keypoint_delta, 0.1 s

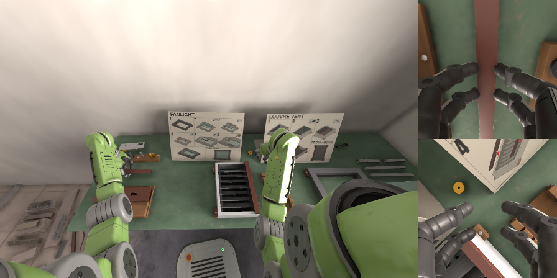R 292 615 408, 10 93 36, 73 18 -66, 33, tips 18 -24 146, 18 25 147, -18 24 147, -18 -24 146. L -455 701 373, 0 100 0, 1 0 100, 16, tips 19 15 146, 18 -17 146, -18 -17 146, -18 16 145. Base. Camera 744, 0 76 65, 100 0 0

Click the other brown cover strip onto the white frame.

R500500500504501497498499503t500501500i500500500m500501499r500500500 L509459495500500490501501520t500471484i500541475m500540476r500462477 B500500500
